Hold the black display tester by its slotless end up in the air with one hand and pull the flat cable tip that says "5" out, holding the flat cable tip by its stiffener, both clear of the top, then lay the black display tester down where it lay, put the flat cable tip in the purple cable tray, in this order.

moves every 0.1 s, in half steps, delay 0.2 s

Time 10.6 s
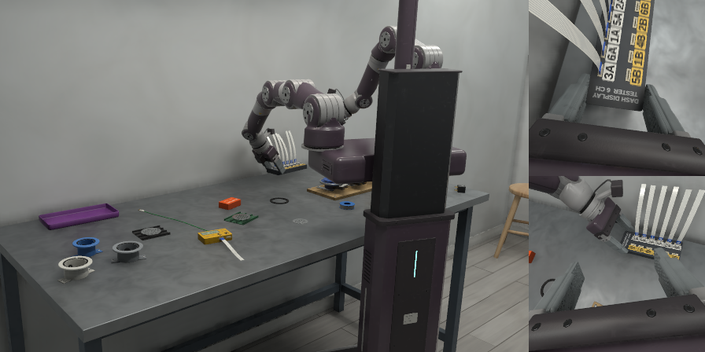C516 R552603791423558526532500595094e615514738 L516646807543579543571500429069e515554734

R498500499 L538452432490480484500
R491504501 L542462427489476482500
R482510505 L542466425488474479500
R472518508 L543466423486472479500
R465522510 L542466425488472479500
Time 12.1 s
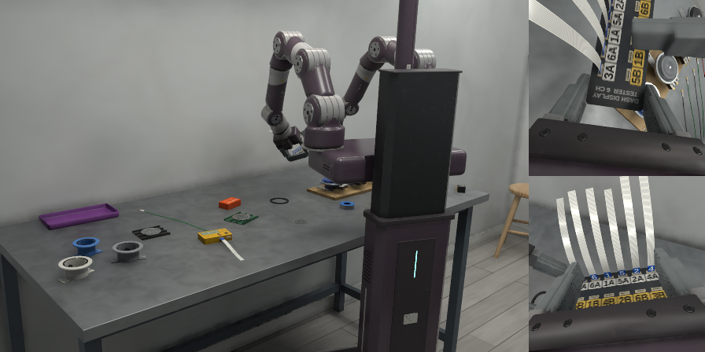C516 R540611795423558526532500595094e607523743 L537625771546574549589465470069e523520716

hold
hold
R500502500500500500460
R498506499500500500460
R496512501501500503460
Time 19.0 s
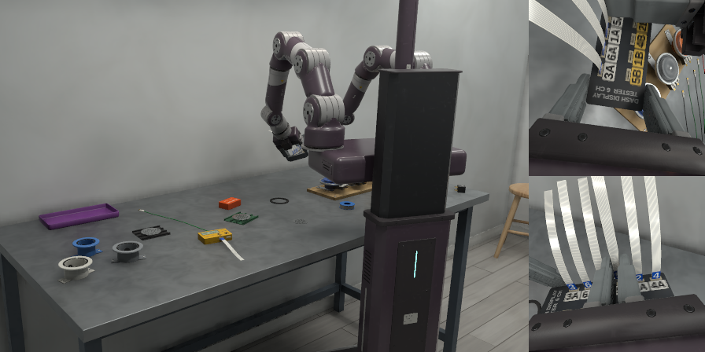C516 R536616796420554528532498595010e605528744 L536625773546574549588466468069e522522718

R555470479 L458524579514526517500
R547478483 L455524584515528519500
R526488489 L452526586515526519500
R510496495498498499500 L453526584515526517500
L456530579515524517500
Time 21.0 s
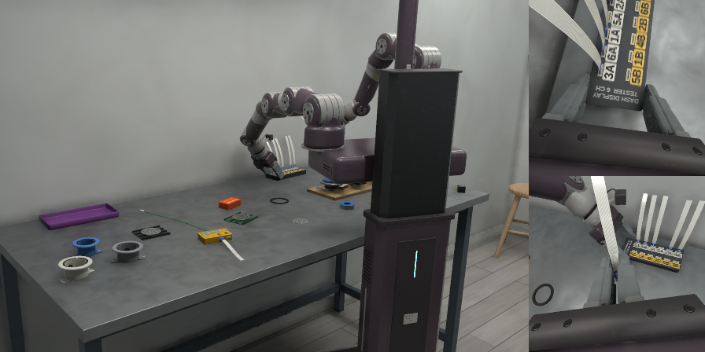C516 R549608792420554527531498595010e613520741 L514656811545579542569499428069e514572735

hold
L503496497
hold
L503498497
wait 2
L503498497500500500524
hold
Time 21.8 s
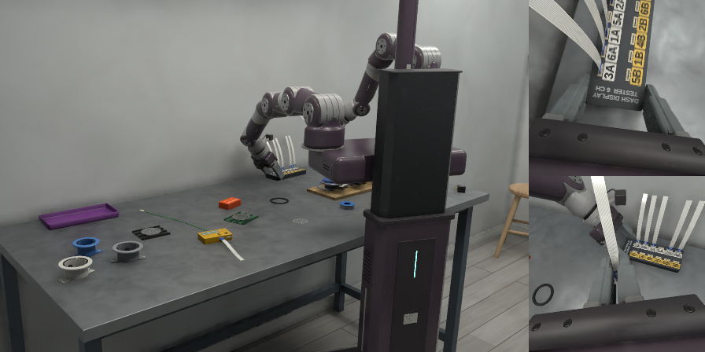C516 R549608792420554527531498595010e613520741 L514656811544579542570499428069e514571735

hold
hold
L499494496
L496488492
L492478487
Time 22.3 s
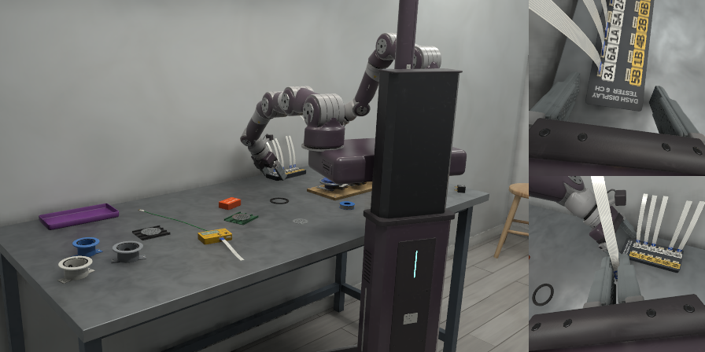C516 R549608792420554527531498595010e613520741 L514656811544579542570499428093e514571735

L488466479
L484454465
L485444449
L492440432
L503440417
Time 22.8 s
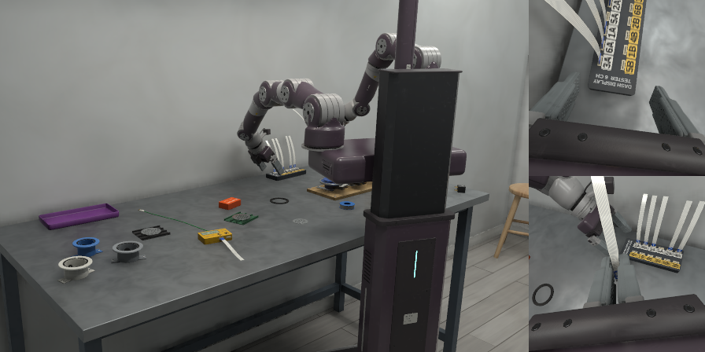C516 R549608792420554527531498595010e613520741 L511646803544579543570500428093e511556732

L516444411
L525448407
L529452408
L528454410
L524462424
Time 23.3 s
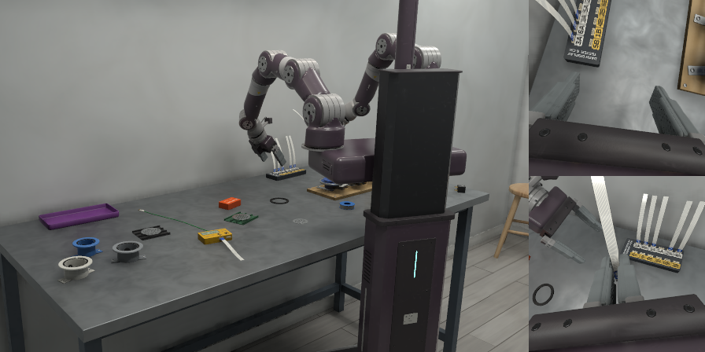C516 R549608792420554527531498595010e613520741 L514632780544579543570500429093e512531720

L520472443
L513484466
L507494485
hold
hold
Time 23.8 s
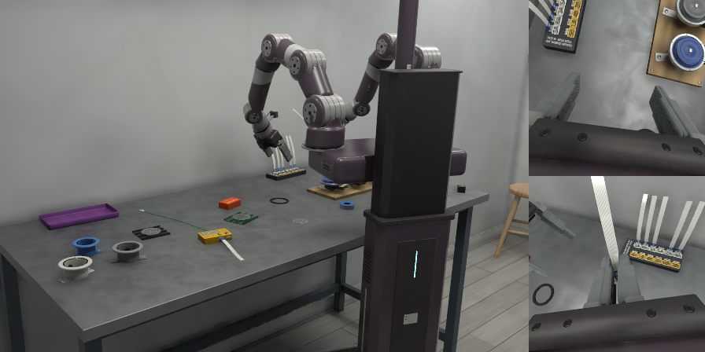C516 R549608792420554527531498595010e613520741 L518626767544579543570500428093e514522713

hold
B500502501
B499507503
B498514507
B497521512
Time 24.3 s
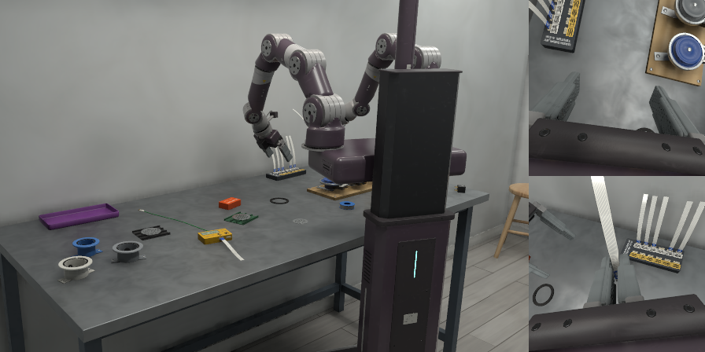C516 R548608792420554527531498595010e613520741 L518626767544579542570499428093e514522713

B496527516
B495534519
L499498497 B494541522
B492546526
B491551529
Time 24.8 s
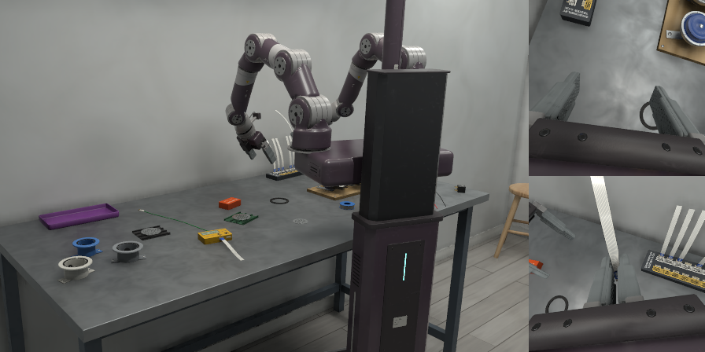C516 R525608781419554522525498597010e592520734 L497626754541579545574499433093e495522699

B491556532
B490561534
B489564536
B488566538
B488568539
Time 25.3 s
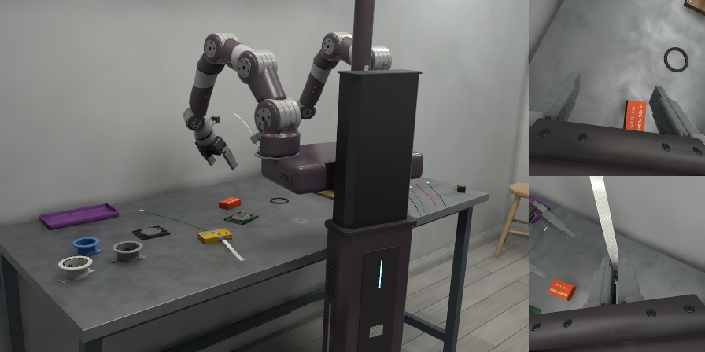C516 R488608758417554513514498599010e564520721 L462626729536579549581499441093e471522677

B488570540
B488571540
B487571540
B488570539
B488568539
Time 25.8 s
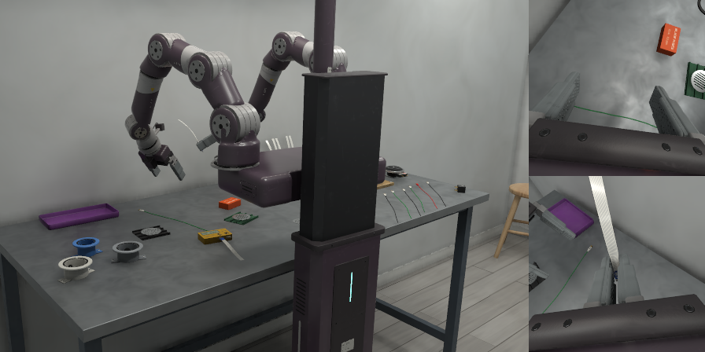C516 R437608717416554499498498600010e515520691 L417626684528579554590499455093e431522631

B488567538
B489563535
B490560533
B491555531
B492551529
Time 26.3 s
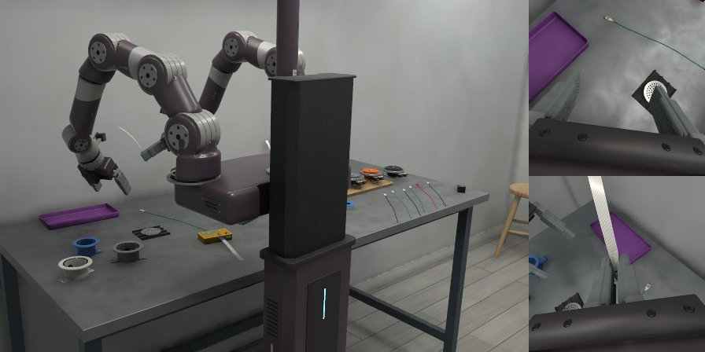C516 R400608676417554487484498599010e481520661 L385626640520579558595499468093e406522590

B493545526
B494539522
B495533518
B496526515
B497519511
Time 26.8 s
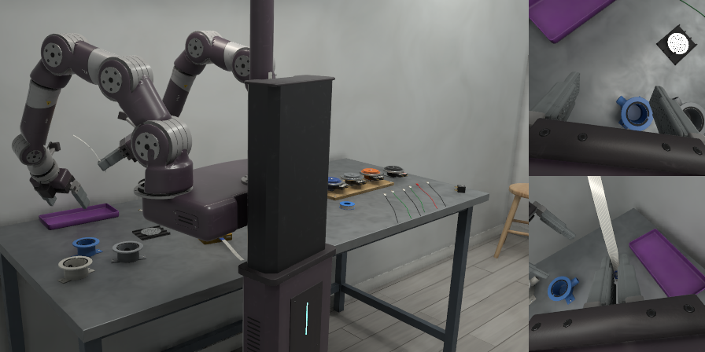C516 R379608646418554480475498597010e461520639 L367626609515579560597499477093e393522561

B498512507
hold
hold
hold
hold
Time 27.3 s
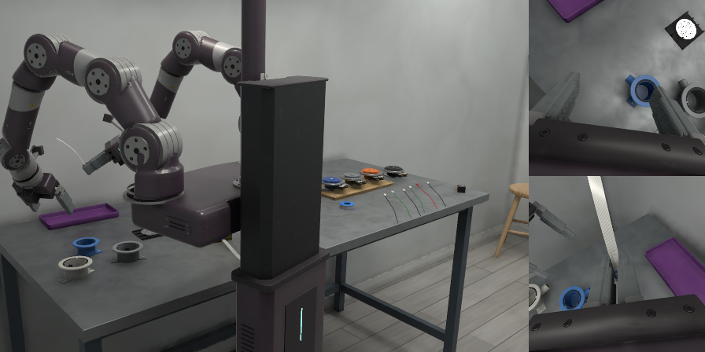C516 R374608639419554478473498596010e456520633 L363626601513579560598499480093e390522554

hold
R504502508503498499500
R509510524506498495500
R513518546509496492500
R516526562514494490500
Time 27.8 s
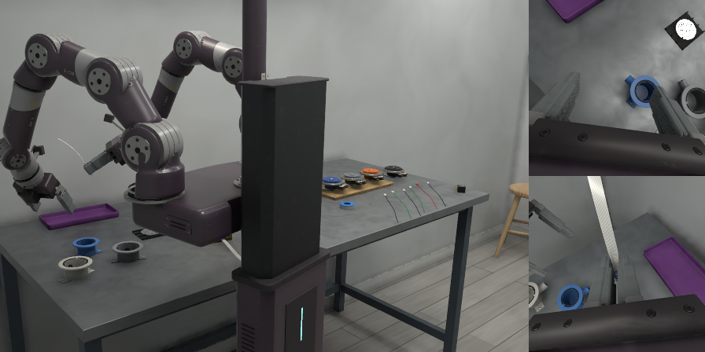C516 R375609641420556478472497596010e456521635 L363626601513579560598499479093e390522554

R522532576517492486500
R524534585519492485500
R524538589519492485500
R524538591520492483500
R521540586520492483500
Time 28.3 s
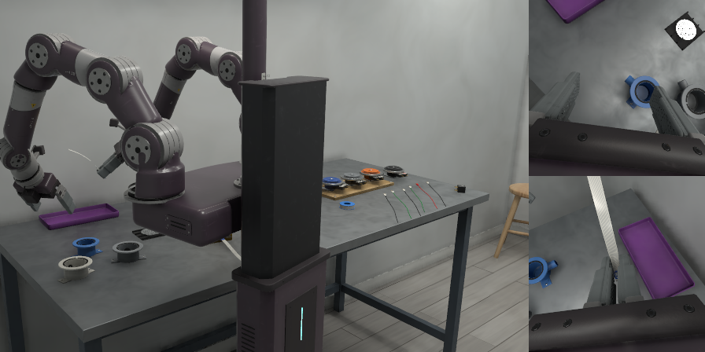C516 R380619662429568482463486592010e455526646 L363626602513579560598499480093e390522554

R515542578520492483500
R504546560518496483500
R491552541516500484500
R479554521513502485500
R474548504511502487500
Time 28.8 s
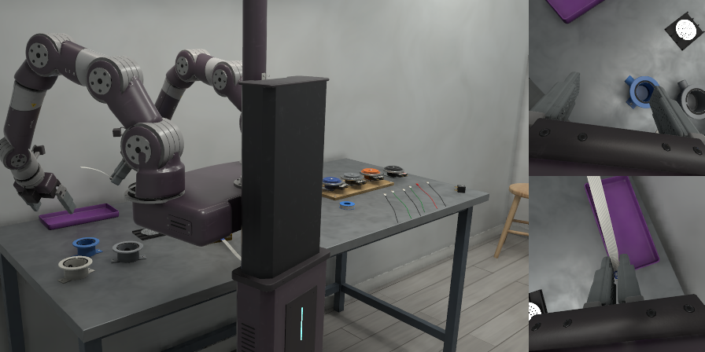C516 R382630681441580489456479587010e453533654 L363626602513579560598499480093e390522554

R478534497507502490500
R487522496504502493500
R495510496
hold
hold
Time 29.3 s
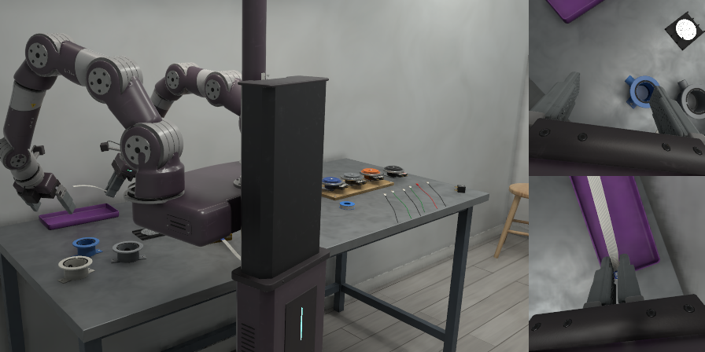C516 R377641682449586495454478586010e446543654 L363626602513579560598499479093e390522554

hold
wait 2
R497504497503502497500
R489510496505504491500
R477520495507506483500
R468528496510508480500
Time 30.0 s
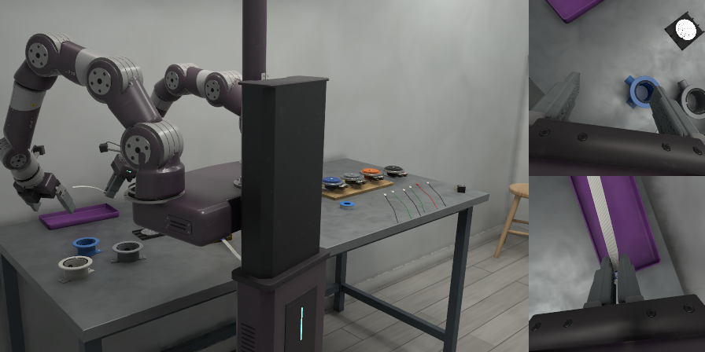C516 R376641682450587497455477586010e445543653 L363626602513579560598499479093e390522554

R466534496511508478500
R466534494510508480500
R475530492511506487500
R482528492507504492500
R489522494
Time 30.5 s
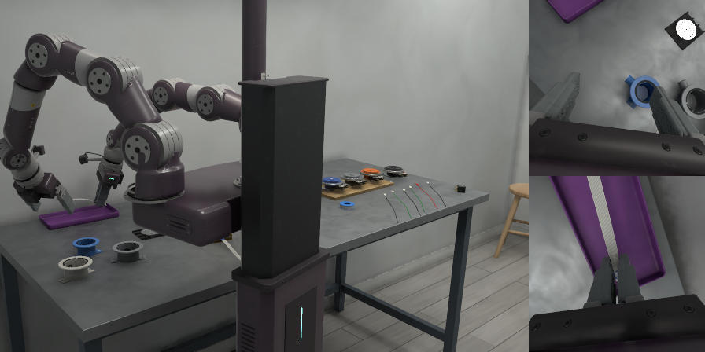C516 R367650681468594507457479588010e435558647 L363626602513579560598499480093e390522554

R497518495
R501512498
R503508499
R502502501
R502500501
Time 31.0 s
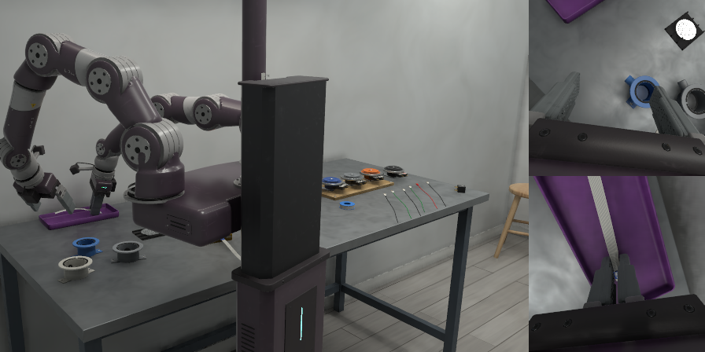C516 R365656680471595510457478588010e434565645 L363626602513579560598499479093e390522554

R503500499
hold
hold
hold
hold
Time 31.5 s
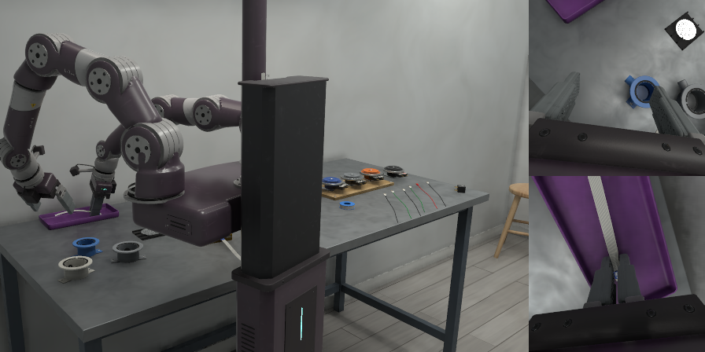C516 R365656680470595510457478588010e434565645 L363626602513579560598499479093e390522554

hold
hold
hold
R502498501500500500518
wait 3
R504498499
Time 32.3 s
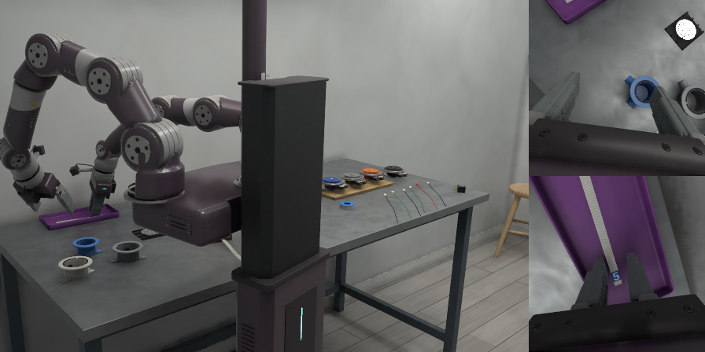C516 R365656680470595510457478588028e434566645 L363626602513579560598499479093e390522554

R504494499
R503488499
R503474499499500502500
R507464498499500504500
R513452498497498510500
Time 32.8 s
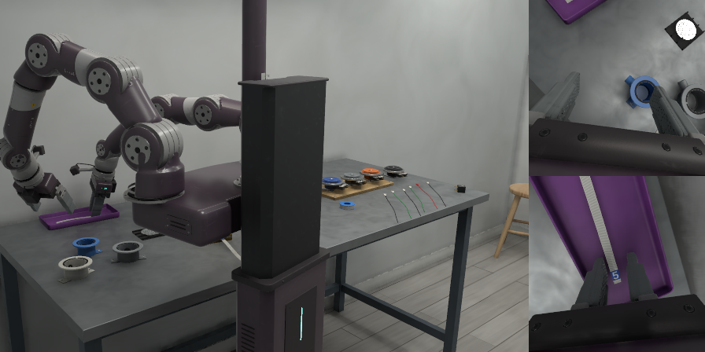C516 R365655680470595509457478588028e434563645 L363626602513579560598499479093e390522554

R520442496493496515500
R527434494490494520500
R534430492486494523540
R535430494486494525540
R533436496488494526540
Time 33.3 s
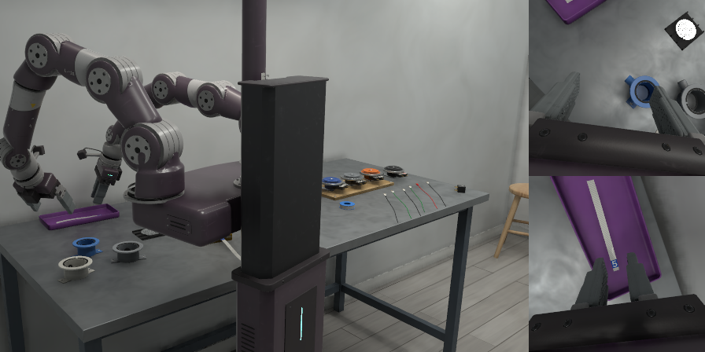C516 R368642679460591505457477588028e439547647 L363626602513579560598499479093e390522554

R525452495490494520525
R516468497492496512500
R508482496
hold
R503498499
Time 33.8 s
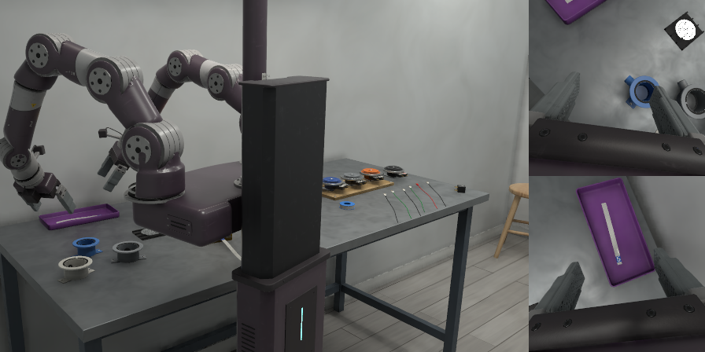C516 R375628678443582494458477588094e448533650 L363626602513579560598499479093e390522554

hold
hold
hold
hold
hold
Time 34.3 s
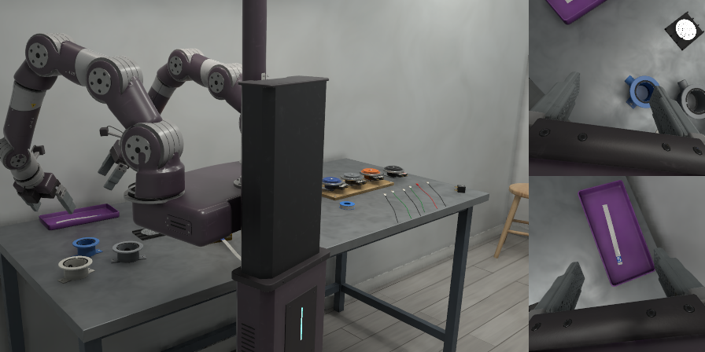C516 R376627678443582493458478588094e449533650 L363626602513579560598499479093e390522554

hold
hold
hold
hold
hold
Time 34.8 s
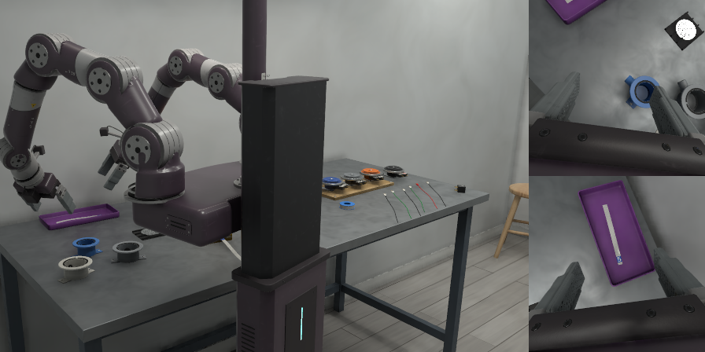C516 R376627678443582493458478588094e449533650 L363626602513579560598499479093e390522554

done
